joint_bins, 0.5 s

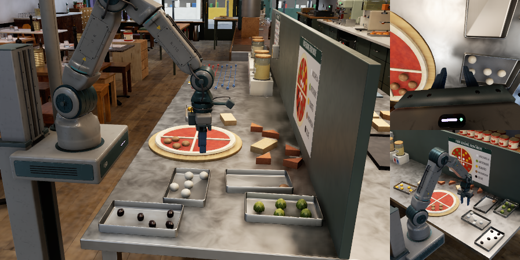R joints 14 23 11 118 -6 40 -11, 492 -38 93, 0 0 -100, 20 -98 0, 41. Torso joints 556. Base. Camera 607 -1195 564, -11 94 -34, 99 12 0

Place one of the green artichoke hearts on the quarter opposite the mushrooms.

149 165 116 64 132 154 142 95 128 128 128 128
